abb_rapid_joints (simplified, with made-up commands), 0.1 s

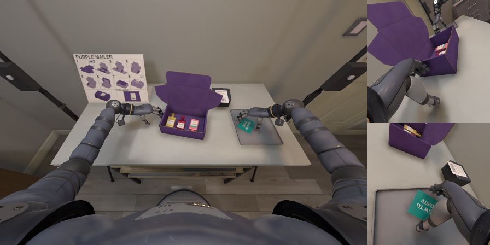R joints 27 53 -26 76 90 -67 -54, 533 -375 330, -5 6 -100, 61 79 2, 96, tips 15 -10 124, 21 104 125, 4 104 125, -13 105 122, -27 102 104. L joints 29 30 -22 73 91 -71 -69, 561 172 332, 4 -38 -93, -31 88 -37, 77, tips 15 -1 124, 21 -93 125, 4 -93 125, -12 -94 121, -28 -95 107. Torso joints 743. Base. Head 0 54. Camera 123 0 920, 58 0 -81, 0 -100 0
T_ROB_R: MoveAbsJ [27.1,52.8,-26.2,76.3,89.6,-66.9,-54.3], v10, fine, tool0;
T_ROB_R: g_MoveTo 96.0;
T_ROB_R: Set_thumb [14.9,-9.7,123.5];
T_ROB_R: Set_index [21.3,103.7,124.9];
T_ROB_R: Set_middle [3.8,103.9,125.3];
T_ROB_R: Set_ring [-12.7,104.5,121.9];
T_ROB_R: Set_little [-27.5,101.7,103.7];
T_ROB_L: MoveAbsJ [29.0,29.5,-21.9,72.8,91.3,-71.1,-69.1], v10, fine, tool0;
T_ROB_L: g_MoveTo 77.5;
T_ROB_L: Set_thumb [14.5,-0.6,124.5];
T_ROB_L: Set_index [20.8,-93.1,125.0];
T_ROB_L: Set_middle [3.7,-93.1,125.1];
T_ROB_L: Set_ring [-12.2,-94.3,121.1];
T_ROB_L: Set_little [-27.6,-94.9,107.1];
Set_torso [743.4];
Set_base [0.0,0.0,0.0];
Set_head [0.0,54.5];

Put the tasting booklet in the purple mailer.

T_ROB_R: MoveAbsJ [26.6,51.7,-26.4,74.6,89.3,-65.9,-55.9], v100, fine, tool0;
T_ROB_R: Set_thumb [14.9,-9.8,123.5];
T_ROB_R: Set_index [21.2,103.1,124.8];
T_ROB_R: Set_middle [3.9,104.1,125.3];
T_ROB_R: Set_ring [-12.6,104.6,121.8];
T_ROB_R: Set_little [-27.7,103.3,103.3];
T_ROB_L: Set_thumb [14.2,-0.1,124.5];
T_ROB_L: Set_index [20.8,-93.1,124.9];
T_ROB_L: Set_middle [3.6,-92.8,125.1];
T_ROB_L: Set_little [-27.6,-95.0,107.2];
Set_head [-0.1,54.4];
